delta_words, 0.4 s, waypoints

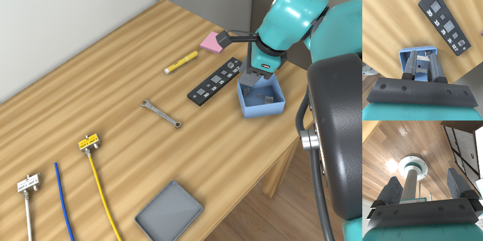R 426 368 331, 0 100 0, 95 0 32, 94. L 89 491 454, -38 92 7, 17 -1 98, 24. Camera 596, -12 82 56, 99 15 0

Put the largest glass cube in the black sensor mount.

R right 0 L left 55 down 18 away 64 tipaway 2 cw 25 tipleft 1 close 8
